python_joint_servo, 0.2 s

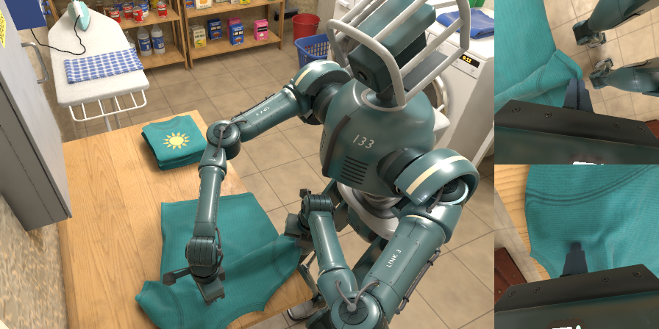R joints 81 -4 -104 56 -90 73 58, 511 55 14, 1 0 -100, 6 -100 0, 0. L joints 77 27 -106 137 -119 72 -10, 224 26 46, -1 -22 -97, -82 56 -12, 2. Torso joints 382. Base. Camera 622 536 928, -31 -67 -68, -91 42 0
right.servo_j([1.418, -0.067, -1.819, 0.984, -1.573, 1.283, 1.007])
right.gripper.move(0.000)
left.servo_j([1.352, 0.471, -1.858, 2.396, -2.074, 1.251, -0.182])
left.gripper.move(0.002)
torso.move(0.382)
base.move(0.000, 0.000, 0.000)

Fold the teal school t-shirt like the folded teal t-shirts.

right.servo_j([1.413, -0.069, -1.821, 0.980, -1.572, 1.282, 1.004])
left.servo_j([1.351, 0.539, -1.898, 2.443, -2.125, 1.196, -0.296])
